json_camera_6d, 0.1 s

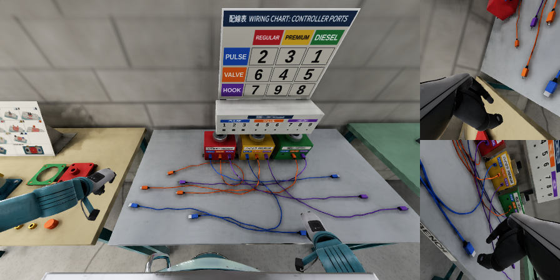R 368 332 515, 43 64 64, 5 -72 69, 16, tips 15 26 124, 16 69 126, 6 44 74. L -412 183 557, -41 55 73, -28 69 -67, 16, tips 15 -25 125, 15 -69 125, 6 -43 74. Base. Head 0 46. Camera 663, 0 -69 -72
{"right": {"position": [0.368, 0.332, 0.515], "rotation": [-0.901, 0.263, 0.345, 0.052, -0.724, 0.688], "gripper": 0.016, "thumb": [0.015, 0.026, 0.124], "index": [0.016, 0.069, 0.126], "middle": [0.006, 0.044, 0.074]}, "left": {"position": [-0.412, 0.183, 0.557], "rotation": [0.869, 0.478, 0.126, -0.281, 0.687, -0.671], "gripper": 0.016, "thumb": [0.015, -0.025, 0.125], "index": [0.015, -0.069, 0.125], "middle": [0.006, -0.043, 0.074]}, "base": [0.000, 0.000, 0.000], "head": [0.000, 0.803]}

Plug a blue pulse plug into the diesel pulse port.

{"right": {"position": [0.368, 0.334, 0.517], "rotation": [-0.901, 0.264, 0.345, 0.051, -0.724, 0.688], "gripper": 0.015, "thumb": [0.016, 0.026, 0.124], "index": [0.015, 0.067, 0.126], "middle": [0.006, 0.044, 0.074]}, "left": {"position": [-0.412, 0.183, 0.557], "rotation": [0.869, 0.478, 0.126, -0.281, 0.687, -0.671], "gripper": 0.016, "thumb": [0.015, -0.026, 0.125], "index": [0.015, -0.069, 0.125], "middle": [0.006, -0.044, 0.074]}, "base": [0.000, 0.000, 0.000], "head": [0.000, 0.802]}
